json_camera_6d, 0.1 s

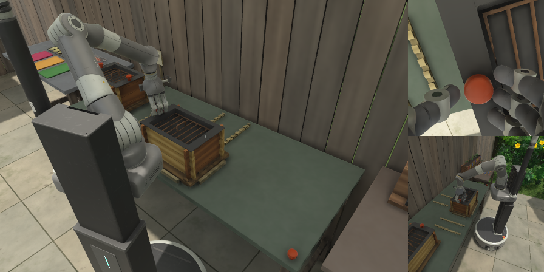R -243 -140 1514, 5 80 60, 48 51 -72, 40, tips 0 -32 176, 30 30 178, 0 31 178, -30 27 178. Base. Camera 1016, -4 -80 -59
{"arm": {"position": [-0.243, -0.140, 1.514], "rotation": [0.877, -0.321, 0.358, 0.478, 0.508, -0.716], "gripper": 0.040, "thumb": [0.000, -0.032, 0.176], "index": [0.030, 0.030, 0.178], "middle": [0.000, 0.031, 0.178], "ring": [-0.030, 0.027, 0.178]}, "base": [0.000, 0.000, 0.000]}

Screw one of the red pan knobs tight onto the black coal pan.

{"arm": {"position": [-0.240, -0.138, 1.510], "rotation": [0.538, -0.527, 0.658, 0.842, 0.293, -0.453], "gripper": 0.039, "thumb": [0.000, -0.033, 0.176], "index": [0.030, 0.030, 0.178], "middle": [0.000, 0.030, 0.178], "ring": [-0.030, 0.028, 0.178]}, "base": [0.000, 0.000, 0.000]}
